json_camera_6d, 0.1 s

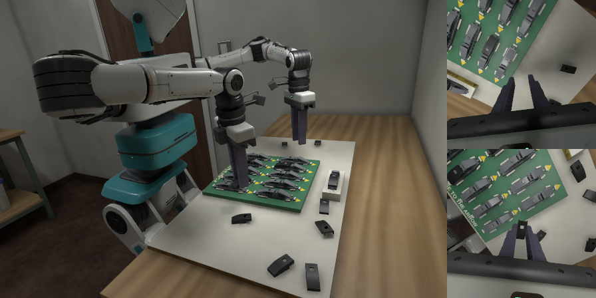R 46 81 686, 16 88 44, 39 36 -85, 21. L 261 -35 903, 11 92 37, -20 -34 92, 33. Base. Camera 426, -12 -92 -37
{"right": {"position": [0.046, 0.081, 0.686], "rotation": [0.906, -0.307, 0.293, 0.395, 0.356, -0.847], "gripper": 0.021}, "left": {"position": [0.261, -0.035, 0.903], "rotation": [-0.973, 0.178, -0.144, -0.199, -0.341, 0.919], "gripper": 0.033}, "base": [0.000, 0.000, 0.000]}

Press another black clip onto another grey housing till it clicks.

{"right": {"position": [0.079, 0.066, 0.713], "rotation": [0.972, -0.229, 0.060, 0.158, 0.441, -0.883], "gripper": 0.000}, "left": {"position": [0.291, -0.050, 0.934], "rotation": [-0.880, 0.273, -0.389, -0.460, -0.280, 0.843], "gripper": 0.033}, "base": [0.000, 0.000, 0.000]}
